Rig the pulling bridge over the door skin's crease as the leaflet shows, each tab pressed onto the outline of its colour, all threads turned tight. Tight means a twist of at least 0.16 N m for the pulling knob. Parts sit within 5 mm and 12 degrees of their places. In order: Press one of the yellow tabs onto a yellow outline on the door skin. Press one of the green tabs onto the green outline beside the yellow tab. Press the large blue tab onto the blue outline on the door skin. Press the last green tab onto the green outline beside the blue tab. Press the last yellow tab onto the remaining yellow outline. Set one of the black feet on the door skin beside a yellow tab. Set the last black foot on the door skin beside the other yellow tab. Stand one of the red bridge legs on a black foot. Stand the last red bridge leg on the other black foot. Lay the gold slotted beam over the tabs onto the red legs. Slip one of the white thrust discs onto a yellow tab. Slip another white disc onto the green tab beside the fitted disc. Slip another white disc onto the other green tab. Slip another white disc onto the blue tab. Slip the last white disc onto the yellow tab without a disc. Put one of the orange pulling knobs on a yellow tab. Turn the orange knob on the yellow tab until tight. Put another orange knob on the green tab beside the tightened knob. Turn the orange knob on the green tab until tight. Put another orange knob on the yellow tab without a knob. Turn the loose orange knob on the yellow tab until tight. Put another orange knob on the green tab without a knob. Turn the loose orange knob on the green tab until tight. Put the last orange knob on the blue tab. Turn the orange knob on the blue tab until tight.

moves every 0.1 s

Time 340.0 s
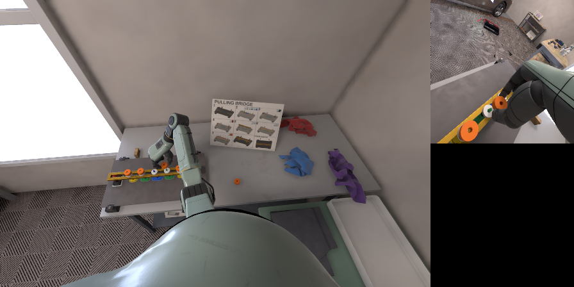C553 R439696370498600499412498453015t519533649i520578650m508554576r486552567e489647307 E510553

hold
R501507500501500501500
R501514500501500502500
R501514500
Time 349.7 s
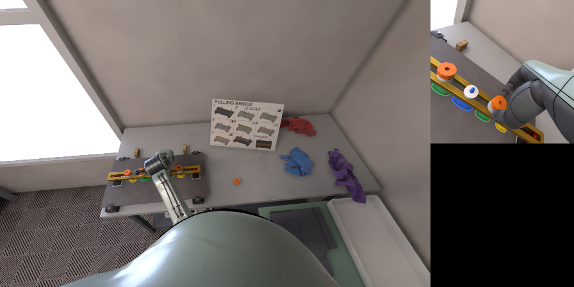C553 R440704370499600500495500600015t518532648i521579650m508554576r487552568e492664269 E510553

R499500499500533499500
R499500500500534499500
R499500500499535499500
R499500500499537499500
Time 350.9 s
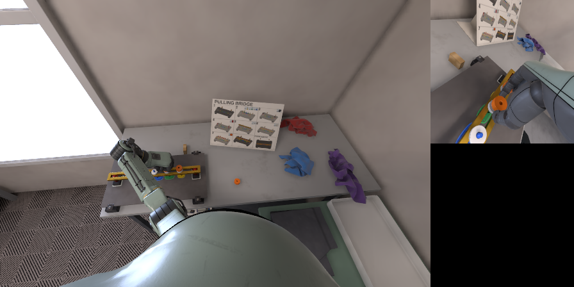C553 R440704370500600501597500525018t517531649i521581650m508554576r487552568e467649292 E510553

Rt501497500i500502500
Rt500496500i499504500
hold
Rt500499500m500499504r500498504
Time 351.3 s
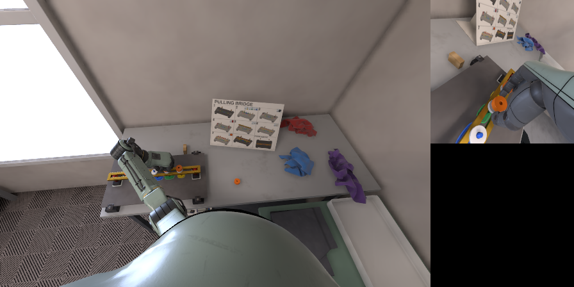C553 R440704370500600501597500525022t518528649i520584651m508554576r487552568e467649293 E510553

R500500500500492500500t501500500m500498508r500497507
R500500500500481500500m500498509r500497508
R501500499500471500500m499500507r500499507
R501500499500464500500t501500500m500500503r500499505
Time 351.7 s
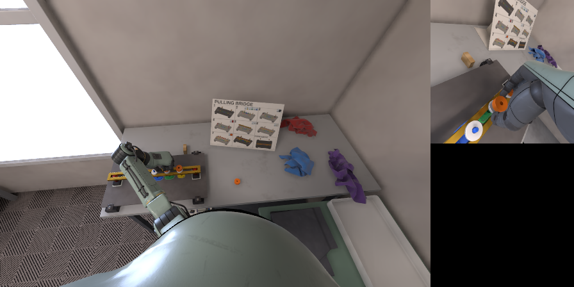C553 R440704370500600500587500549023t519527649i520585651m508552585r487549576e472654286 E510553

R501500499500460500500i500500499m500500503r500500503
R501500500501460500500m500500503
R501500500501462500500r500500501
R500501500501463501500
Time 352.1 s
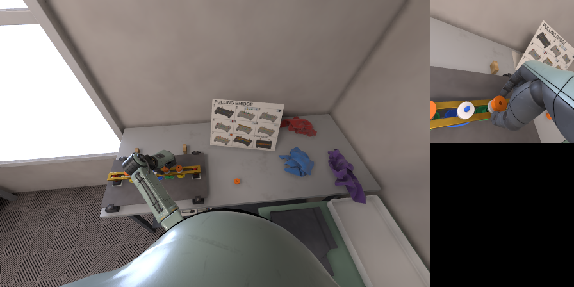C553 R440704370501600500543500590023t519527649i520585650m508552589r487548579e484661275 E510553

R500501500501465501500
R500500500501467501500
R500500500500468501500
R500500501500469501500
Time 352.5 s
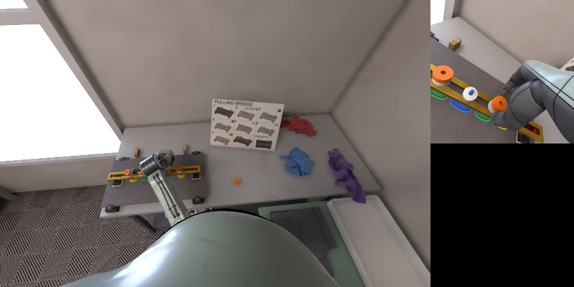C553 R440704370501600500492500600023t519527649i520586650m508552589r487548580e492664269 E510553

R500500501500470501500
R500500500500471501500m500500501
R500500500500471501500
R500500501500470501500
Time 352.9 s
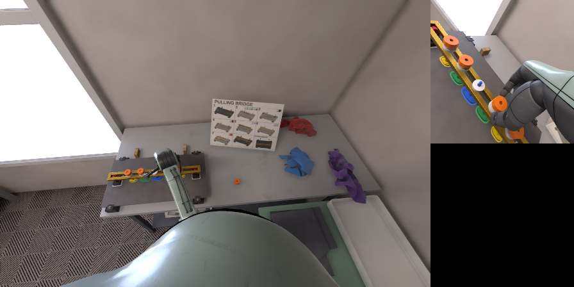C553 R440704370500600500449500586023t519527649i520586650m508552589r487548580e495665270 E510553

R500500501500470500500
R500500500500469500500
R500500500499469501500
R501500501499467501500
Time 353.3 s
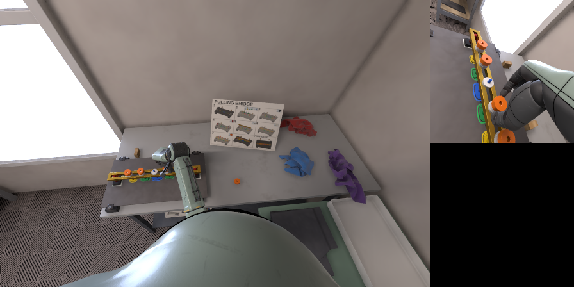C553 R440704370500600501415500552023t519527649i520586650m508552590r487548580e495663278 E510553

R500500501499465500500
R500500500499464500500
R500500500499462500500
R499499500499460500500
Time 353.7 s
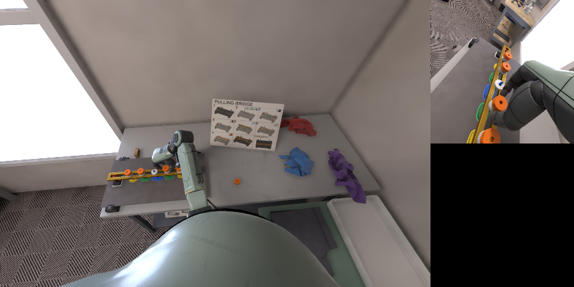C553 R440705370500600501400500498023t519527649i520586650m508552590r487548580e493656293 E510553

R500499501499461499500t500502500
R500499500499468499500t500501500
R500499500499477500500t500505499i500496499m500500499r500500499
R500499499499488500500t500501500i499500500m500501500r500500501
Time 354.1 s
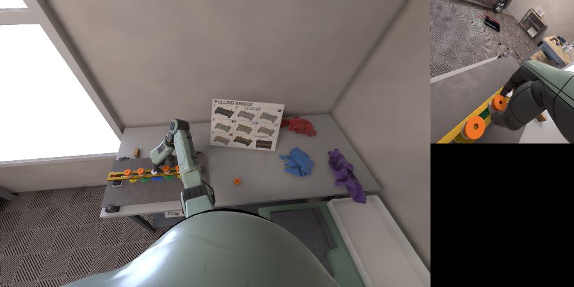C553 R440705370499600501413500451021t520529648i520585649m508552589r487548580e489647307 E510553

R500499499t500504500i500497500r500500501
Ri500498501r500500501
Rt500503500
Rt500498500i500496500
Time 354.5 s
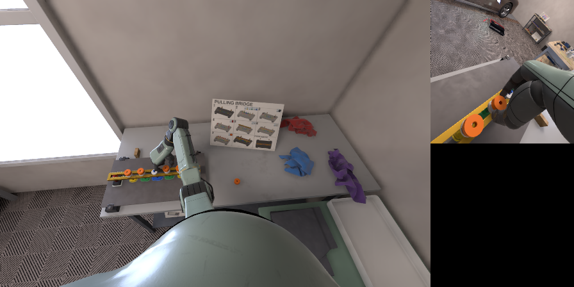C553 R439704370500600501414500449017t519532648i520583650m508553589r487548580e488646308 E510553

Rt500498500i501495500
Rt500499500i500499500
Rt501508499i501493499m500500499r500500498
Rt501515497i501487496m500499496r500500496
R501500500500502500500
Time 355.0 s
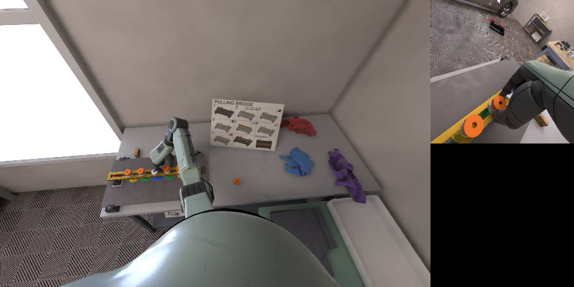C553 R439704370500600501414500449016t520532648i520580650m508553589r487548579e488646308 E510553

R500500500500512500500t501514497i502486496m500500496r500500496
R500500500500524500500m500500496r500500497
R501500500500533500500t502515496i502485496m500500496r500500497
R501500500500539500500t502517496i503484496m500500496r500500497
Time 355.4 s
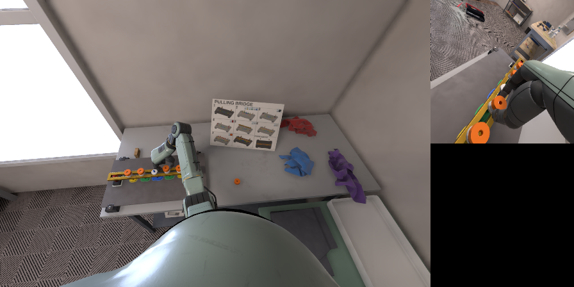C553 R439704370500600500402500480014t519533648i520579650m508552583r487548574e491653299 E510553

R501500500500540500500t502519495i503482495m500500496r500501497
R500500499501539501500m500500496r500501497
R500500499501537501500t502518495m500500496r500501497
R500500499501535500500m500501497r500501497
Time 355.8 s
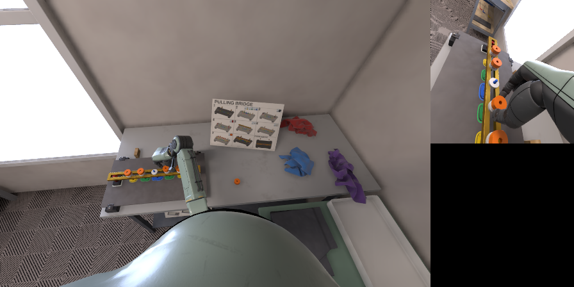C553 R440704370500600500408500539013t519533648i521579650m508552578r487549570e495661282 E510553

R500500500501533500500
R500500500500531500500
R500500500500530500500t503518495m500501499r500502499
R500501500501530499500
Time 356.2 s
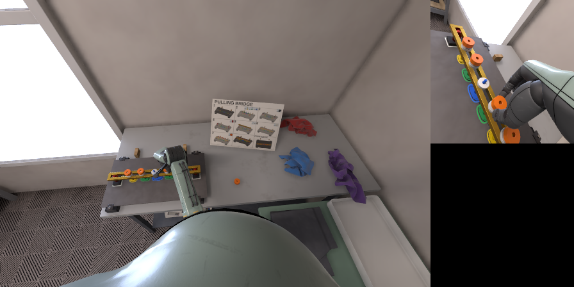C553 R440704370499600499437500578014t519533648i521579650m508554576r487551568e496664272 E510553

R499500499501530499500
R499500499501529500500
R499501500500529500500
R499500500500530499500
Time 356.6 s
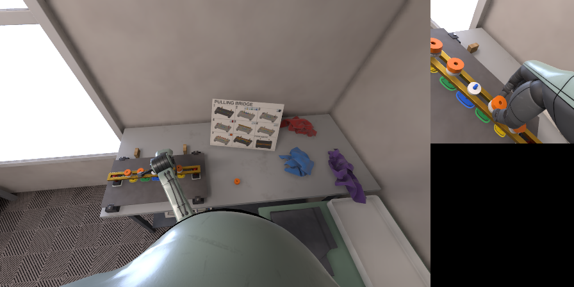C553 R440705370499600500473500596014t519533648i521579650m508554575r487552567e494665269 E510553

R499500500500531499500
R499500500500531499500
R499500500500532499500
R499500500500534499500
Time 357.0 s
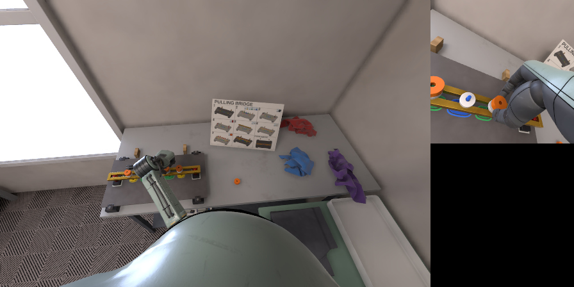C553 R440705370499600501526500596014t519533648i521579650m508554575r487552567e488663272 E510553

R499501500499536499500
R499501500499538499500
R499500500499540499500
R499500500499541499500
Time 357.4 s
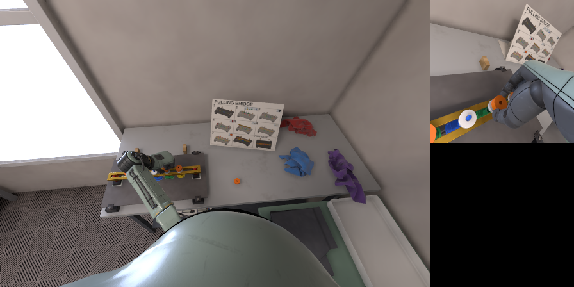C553 R440705370499600501575500566014t519533648i521579650m508554575r487552567e476657282 E510553

R499500501499537499500t502509498i501491498
R499500501499529499500t501500500i500500501
R500500500499519499500t500499500i500501500
R500500500t501499500
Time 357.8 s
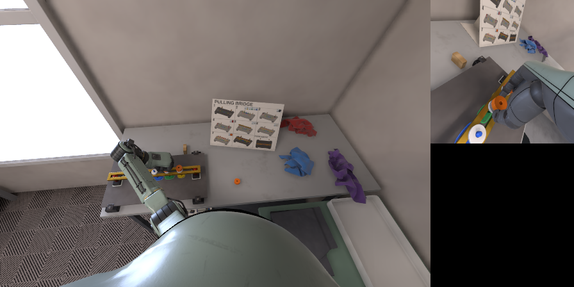C553 R440705370500600502596500527017t518532648i520581651m508554575r487552567e468650292 E510553

R500500500499502500500i500500499
Rt501499500i500501500
Rt501497500i500503500
Rt501496500i500504500
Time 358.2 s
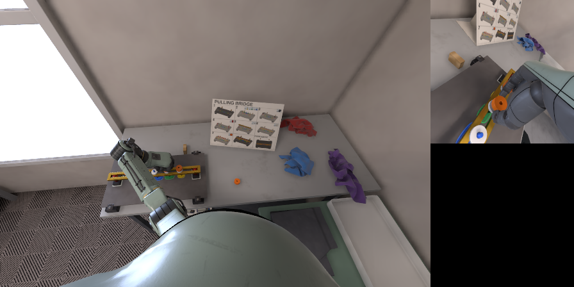C553 R440705370500600501597500525019t519530648i520583650m508554575r487552567e467649292 E510553

Ri500502500m500500501r500500501
R500500500499497500500i499501500m500499506r500498505
R500500500500486500500m500499507r500499506
R501500500500475500500m500500507r500499506
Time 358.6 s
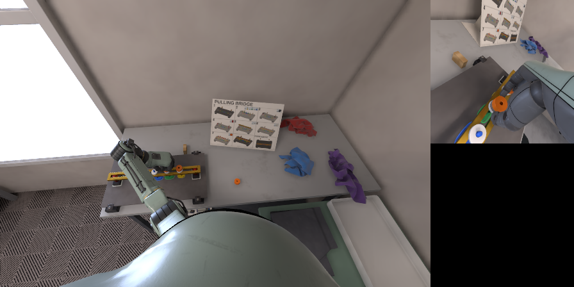C553 R440705370500600500594500534023t519527648i520585650m508553580r487550572e469651290 E510553

R501500499500466500500m500500507r500499506
R501500499500460500500m500499506r500498505
R501501499501459500500r500498504
R501500500501462501500m499500502
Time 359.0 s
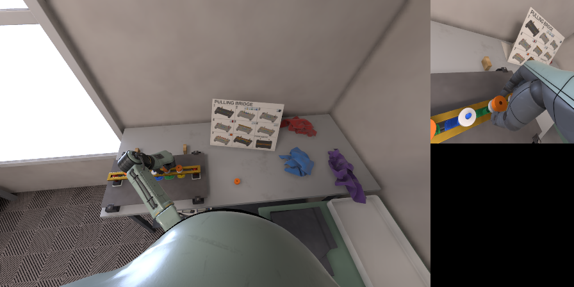C553 R440705370500600499566500575023t519527648i520585650m508552587r487549578e480660278 E510553

R500500501501463501500m499500502
R500500500501464500500r500500501
R500500500501467500500m500500501
R500500500500469501500
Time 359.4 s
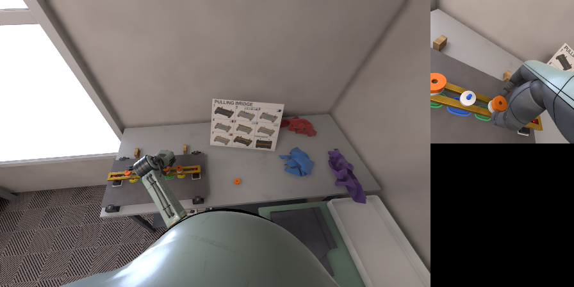C553 R440705370501600500510500599023t519527648i520585650m508552589r487548580e490664270 E510553

R500501500500469501500
R500501500500469501500
R500500500500470501500
R500500501500471501500
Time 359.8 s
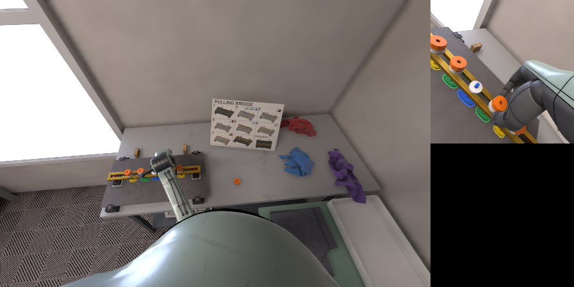C553 R440705370501600500463500593023t519527648i520585650m508552589r487548580e494665269 E510553

R500500501500470501500
R500500501500470501500
R500500500499470501500
R500500500499469500500
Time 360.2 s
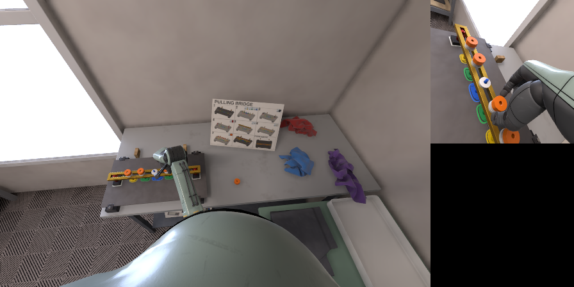C553 R440705370500600501425500566023t519527648i520585650m508552589r487548580e496664274 E510553

R500499501499468500500
R500500500499466500500
R500500500499464500500
R500500501499463500500
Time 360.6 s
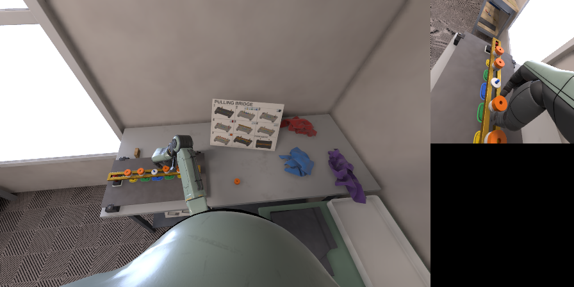C553 R440705370501600501404500527023t519527648i520585650m508552589r487548580e494659287 E510553

R500500501499461500500
R500500500499461500500t500501500i500498500
R499499500499467500500t500502500
R500499500499476500500t501506499i501493499m500500498r500500498
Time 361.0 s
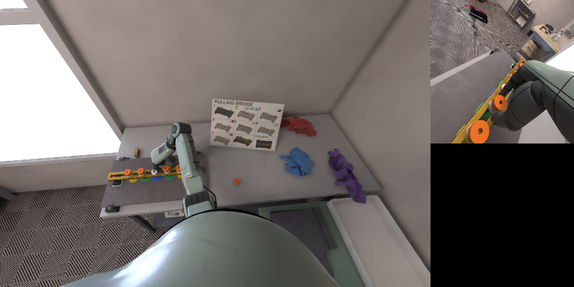C553 R439705370500600502407500464021t519528648i520584650m508552589r487548580e490650303 E510553

R500499499499487500500t500502500i500497500m500501501r500501500
R500499499t500503500i500496500r500500501
Rt500502501i500502501r500500501
Ri500502500
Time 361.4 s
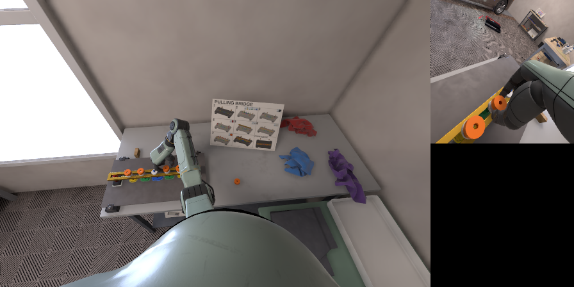C553 R439705370499600501411500454017t519531649i520582650m508553590r487548580e489648306 E510553

Rt500499500i500499500
Rt501506498i501490498m500500498r500500499
Rt501513496i502484496m500499496r500500496
R500500500500502500500t502519495i503480494
R500499500500511500500m500500496r500500496
